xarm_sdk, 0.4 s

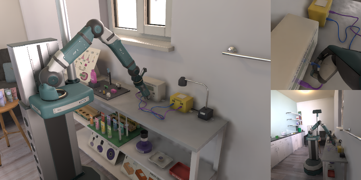R 170 574 27, -51 45 -73, 81 -4 -58, 0, tips 17 35 106, 19 55 108, 7 45 63. Base. Camera 1130 -405 674, -67 62 -40, 69 72 -3
arm.set_servo_cartesian([170.1, 573.6, 27.3, -141.5, -20.3, 71.7])
arm.set_gripper_position(0)
arm.move_thumb(17.0, 35.0, 106.5)
arm.move_index(18.5, 54.9, 108.4)
arm.move_middle(6.6, 44.8, 62.5)
base.move(0.0, 0.0, 0.0)

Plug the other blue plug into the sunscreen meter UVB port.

arm.set_servo_cartesian([169.4, 581.1, 28.2, -141.6, -20.2, 71.7])
arm.move_thumb(20.8, 57.8, 91.8)
arm.move_index(23.4, 34.0, 92.1)
arm.move_middle(6.6, 44.4, 62.8)
